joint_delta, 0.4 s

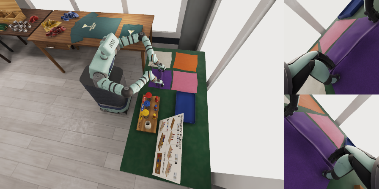R joints 112 48 -90 93 79 -76 102, 667 -68 14, 4 0 -100, 100 1 4, 33, tips 12 14 105, 18 59 105, 3 60 105. L joints 106 57 -85 98 77 -76 98, 667 125 12, 4 0 -100, -100 -1 -4, 22, tips 13 -19 103, 18 -52 103, 4 -56 104. Torso joints 89. Base. Camera 699 -796 1129, -15 47 -87, 98 19 -6

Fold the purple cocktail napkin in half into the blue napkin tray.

R499500499501495501503490t501504500i500500500m500499501 L499500500502494501503485t500491499i500506499m500506500 B500500500
